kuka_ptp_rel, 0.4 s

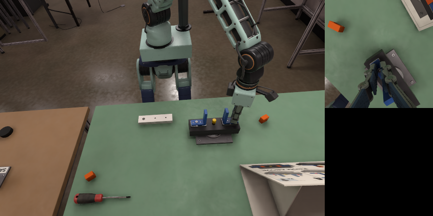R joints -29 41 4 88 -3 51 -36, 502 291 103, 0 0 -100, 94 -34 0, 9. Torso joints 405. Base. Camera 925 68 705, -63 -8 -77, 0 99 -10

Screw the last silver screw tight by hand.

PTP_REL {A1 -1.31, A2 -0.47, A3 -1.80, A4 0.15, A5 1.26, A6 0.14, A7 0.47}
GRIP(24.0)
